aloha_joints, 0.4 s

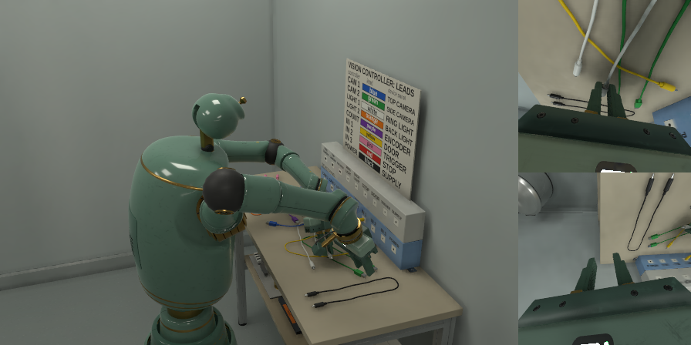R joints 32 132 -29 127 135 -47 10, 409 -429 1017, 41 10 -91, -24 97 0, 31. L joints 93 13 -94 98 99 -71 21, 462 -87 844, 4 -42 -91, 99 10 0, 12. Torso joints 238. Base. Camera -135 -1414 1766, 25 88 -40, 96 -28 -3
[1.615, 0.232, -1.639, 1.710, 1.724, -1.234, 0.364, 0.10, 0.556, 2.298, -0.498, 2.218, 2.350, -0.822, 0.176, 0.28, 0.238, 0.000, 0.000, 0.000]

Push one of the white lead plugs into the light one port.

[1.772, 0.507, -1.643, 1.986, 1.721, -1.291, 0.779, 0.00, 0.555, 2.297, -0.498, 2.218, 2.350, -0.822, 0.176, 0.28, 0.238, 0.000, 0.000, 0.000]
